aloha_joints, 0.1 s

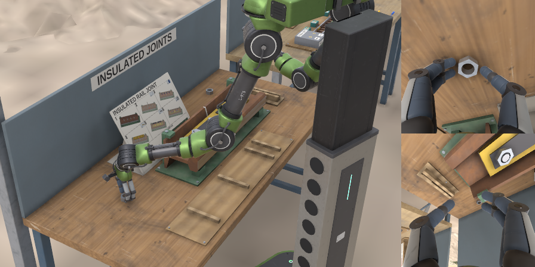R joints 0 20 94 -40 -101 -86, 633 -288 251, 31 0 -95, 17 98 5, 49, tips 0 -34 146, 12 33 147, -12 32 146. L joints 49 14 65 39 -60 109, 448 556 20, 0 -1 -100, 99 -13 0, 45, tips 0 31 145, 12 -31 146, -12 -31 146. Torso joints 768. Base. Camera -1096 1421 1415, 66 -53 -54, -63 -78 0
[0.863, 0.241, 1.132, 0.675, -1.053, 1.905, 0.35, 0.000, 0.031, 0.145, 0.012, -0.031, 0.146, -0.012, -0.031, 0.146, -0.005, 0.350, 1.636, -0.704, -1.762, -1.493, 0.39, 0.000, -0.034, 0.146, 0.012, 0.033, 0.147, -0.012, 0.032, 0.146, 0.768, 0.000, 0.000, 0.000]

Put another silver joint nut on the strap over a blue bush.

[0.863, 0.247, 1.101, 0.686, -1.032, 1.886, 0.32, 0.000, 0.029, 0.145, 0.012, -0.030, 0.146, -0.012, -0.030, 0.146, -0.005, 0.349, 1.636, -0.704, -1.762, -1.493, 0.39, 0.000, -0.034, 0.146, 0.012, 0.032, 0.147, -0.012, 0.033, 0.146, 0.768, 0.000, 0.000, 0.000]
